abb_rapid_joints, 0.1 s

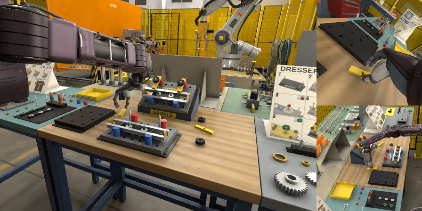R joints 79 17 -103 42 135 -73 -82, 546 -55 43, -18 -3 -98, -15 99 0, 32, tips 13 17 105, 20 62 105, 5 61 105, -8 34 55, -18 33 50. Torso joints 700. Base. Camera -190 -552 366, 87 36 -34, 39 -92 2
MoveAbsJ [79.0,17.0,-102.6,42.3,134.7,-73.3,-81.8], vmax, fine, tool0;
g_MoveTo 32.0;
Set_thumb [13.1,16.9,104.7];
Set_index [19.9,61.5,105.4];
Set_middle [5.3,61.4,105.5];
Set_ring [-8.2,33.9,55.2];
Set_little [-17.8,32.9,50.0];
Set_torso [699.8];
Set_base [0.0,0.0,0.0];

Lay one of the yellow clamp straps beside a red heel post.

MoveAbsJ [77.5,17.2,-102.7,42.8,133.5,-70.5,-81.3], vmax, fine, tool0;
g_MoveTo 32.2;
Set_thumb [12.9,16.2,104.6];
Set_index [20.1,61.7,105.5];
Set_middle [5.3,60.9,105.0];
Set_ring [-8.2,33.9,54.5];
Set_little [-17.3,32.9,49.4];
Set_base [0.0,-0.2,0.0];
